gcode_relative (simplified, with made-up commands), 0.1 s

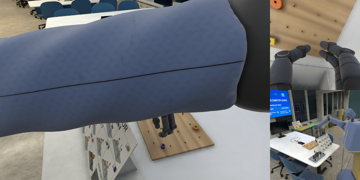R 651 -522 80, -2 -5 -100, -51 -86 5, 25, tips 0 -24 176, 15 23 178, -15 23 178. Base. Camera 123 -710 650, 71 42 -56, 51 -86 -1

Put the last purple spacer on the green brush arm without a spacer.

G91 G1 X-9.2 Y-7.9 Z-2.9 A0.2 B-0.1 C-0.5 S24.8
